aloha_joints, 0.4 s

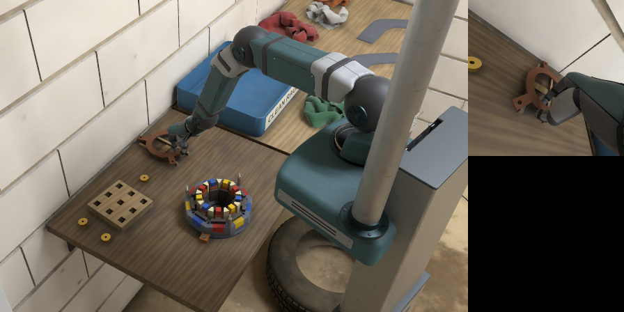R joints 3 89 69 -15 0, 679 -22 26, 0 0 -100, 100 -6 0, 6, tips 15 31 124, 16 60 125, 7 44 64. Torso joints 920. Base. Camera -300 812 1214, 48 -55 -68, -72 -70 5
[0.060, 1.560, 1.199, -0.259, -0.005, 0.06, 0.015, 0.031, 0.124, 0.016, 0.060, 0.125, 0.007, 0.044, 0.064, 0.920, 0.000, 0.000, 0.000]

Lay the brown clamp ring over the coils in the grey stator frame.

[0.058, 1.568, 1.193, -0.260, 0.018, 0.12, 0.015, 0.027, 0.124, 0.016, 0.065, 0.126, 0.007, 0.044, 0.065, 0.920, 0.000, 0.000, 0.001]
